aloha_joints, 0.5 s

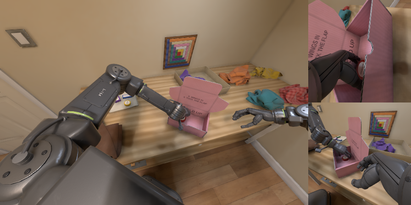R joints 76 52 -84 71 136 -67 -29, 541 -213 952, -46 44 -77, 69 72 0, 34, tips 13 16 104, 18 63 105, 3 63 105, -11 63 102, -23 65 92. L joints 86 26 -119 102 30 -52 61, 536 49 826, 22 26 -94, -76 65 0, 78, tips 13 6 104, 19 -86 105, 5 -84 105, -9 -34 55, -18 -32 49. Torso joints 716. Base. Head 27 48. Camera 125 34 1385, 59 30 -74, 45 -89 0
[1.507, 0.448, -2.077, 1.780, 0.525, -0.900, 1.066, 0.97, 0.013, 0.006, 0.104, 0.019, -0.086, 0.105, 0.005, -0.084, 0.105, -0.009, -0.034, 0.055, -0.018, -0.032, 0.049, 1.321, 0.903, -1.473, 1.235, 2.372, -1.171, -0.501, 0.42, 0.013, 0.016, 0.104, 0.018, 0.063, 0.105, 0.003, 0.063, 0.105, -0.011, 0.063, 0.102, -0.023, 0.065, 0.092, 0.716, 0.000, 0.000, 0.000, 0.469, 0.837]

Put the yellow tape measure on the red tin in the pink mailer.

[1.690, 0.577, -2.075, 1.817, 0.961, -0.650, 0.812, 0.97, 0.013, 0.005, 0.104, 0.019, -0.085, 0.105, 0.005, -0.084, 0.105, -0.009, -0.034, 0.055, -0.018, -0.032, 0.050, 1.318, 0.901, -1.474, 1.233, 2.372, -1.169, -0.504, 0.42, 0.013, 0.016, 0.104, 0.018, 0.063, 0.105, 0.003, 0.062, 0.105, -0.011, 0.062, 0.102, -0.024, 0.065, 0.092, 0.718, 0.000, 0.000, 0.000, 0.468, 0.837]
